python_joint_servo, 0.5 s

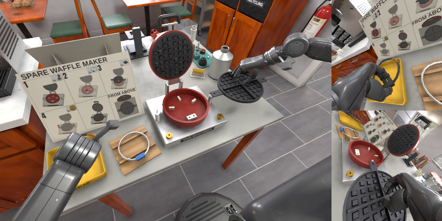R joints 135 67 -124 107 110 -48 -11, 500 -266 936, 2 2 -100, 71 70 3, 15, tips 15 33 124, 23 64 125, 6 62 125, -10 43 56, -22 42 51. L joints 135 87 -124 126 58 -78 71, 434 419 887, 0 0 -100, -87 -49 0, 11, tips 16 -34 124, 24 -60 126, 6 -61 125, -11 -43 56, -22 -42 51. Torso joints 193. Base. Camera 133 266 1394, 59 -25 -77, -39 -92 0
right.servo_j([2.355, 1.166, -2.156, 1.876, 1.923, -0.842, -0.197])
right.gripper.move(0.015)
right.move_thumb(0.015, 0.033, 0.124)
right.move_index(0.023, 0.064, 0.125)
right.move_middle(0.006, 0.062, 0.125)
right.move_ring(-0.010, 0.043, 0.056)
right.move_little(-0.022, 0.042, 0.051)
left.servo_j([2.359, 1.526, -2.166, 2.195, 1.012, -1.358, 1.237])
left.gripper.move(0.011)
left.move_thumb(0.016, -0.034, 0.124)
left.move_index(0.024, -0.060, 0.126)
left.move_middle(0.006, -0.061, 0.125)
left.move_ring(-0.011, -0.043, 0.056)
left.move_little(-0.022, -0.042, 0.051)
torso.move(0.193)
base.move(0.000, 0.000, 0.000)

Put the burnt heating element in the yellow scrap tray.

right.servo_j([2.358, 1.164, -2.154, 1.874, 1.925, -0.846, -0.196])
right.gripper.move(0.001)
right.move_thumb(0.018, 0.061, 0.113)
right.move_index(0.023, 0.052, 0.122)
right.move_middle(0.005, 0.047, 0.117)
right.move_little(-0.021, 0.041, 0.052)
left.servo_j([2.299, 1.604, -2.175, 2.123, 0.945, -1.295, 1.190])
left.gripper.move(0.000)
left.move_thumb(0.017, -0.048, 0.120)
left.move_index(0.023, -0.052, 0.123)
left.move_middle(0.006, -0.053, 0.122)
left.move_ring(-0.010, -0.043, 0.056)
left.move_little(-0.021, -0.042, 0.051)
